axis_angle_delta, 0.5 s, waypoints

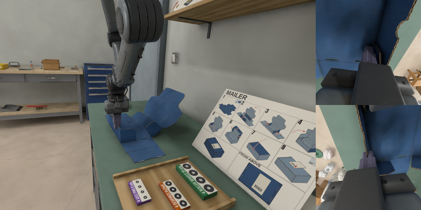R 83 -46 66, 2 7 -100, 99 15 3, 2. L 88 80 19, -10 -10 -99, -98 -14 11, 0. Base. Camera 5 -790 395, 33 90 -29, 94 -33 6

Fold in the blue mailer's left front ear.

right position: -0.1 -0.1 -0.6; rotation: -0.35 0.93 -0.13 0.4; gripper: 0.0
left position: 2.8 6.7 9.2; rotation: -0.95 -0.30 0.04 8.7
base: 0.0 0.0 0.0
